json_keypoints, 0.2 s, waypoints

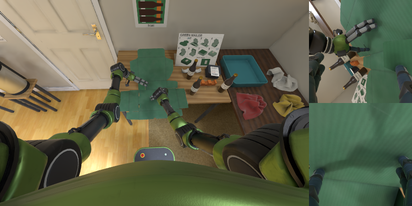R 625 -44 18, 36 24 -90, -50 87 4, 126, tips 0 -76 145, 12 75 146, -12 74 147. L 660 81 150, -18 -83 -53, 63 32 -71, 126, tips 0 75 146, 12 -74 147, -12 -74 147. Base. Camera 94 26 913, 45 -3 -89, -4 -100 2
{"right": {"points": [582.4, -73.1, 126.7, 661.5, -107.7, 15.8, 589.0, 19.1, 20.9], "thumb": [0.0, -76.1, 144.8], "index": [11.5, 75.4, 146.0], "middle": [-11.5, 73.7, 146.7]}, "left": {"points": [681.7, 179.8, 213.6, 705.3, 104.0, 97.7, 613.9, 57.4, 201.6], "thumb": [0.0, 75.2, 145.9], "index": [11.5, -74.0, 146.6], "middle": [-11.5, -74.0, 146.6]}, "base": [0.0, 0.0, 0.000]}

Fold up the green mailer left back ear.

{"right": {"points": [581.0, -73.7, 116.2, 657.1, -104.4, 4.6, 588.2, 15.7, 10.6], "thumb": [0.0, -71.2, 146.8], "index": [11.5, 69.9, 148.5], "middle": [-11.5, 73.6, 146.8]}, "left": {"points": [682.3, 182.4, 213.2, 705.6, 106.5, 97.3, 614.2, 60.1, 201.5], "thumb": [0.0, 73.7, 146.3], "index": [11.5, -74.1, 146.5], "middle": [-11.5, -74.1, 146.5]}, "base": [0.0, 0.1, 0.000]}
